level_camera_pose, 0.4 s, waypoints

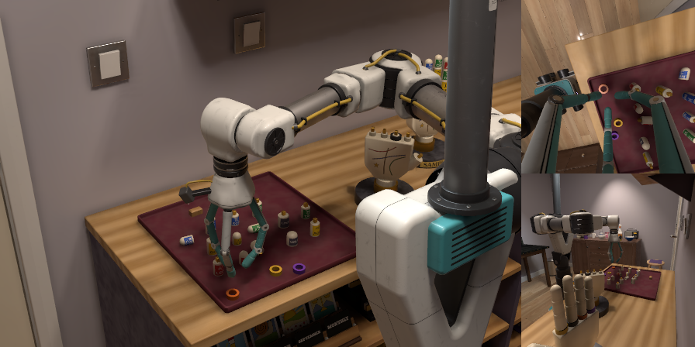R -54 804 1070, 0 100 0, 18 0 98, 29, tips 0 -21 199, 18 11 199, -18 10 199. Base. Camera 873, 0 49 87, 100 1 0
R487701517500600500518500598029t500500500i500500500m500500500 B500500500

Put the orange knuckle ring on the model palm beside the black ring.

R486702517500600500518500598029t500497500i499499500m501499501
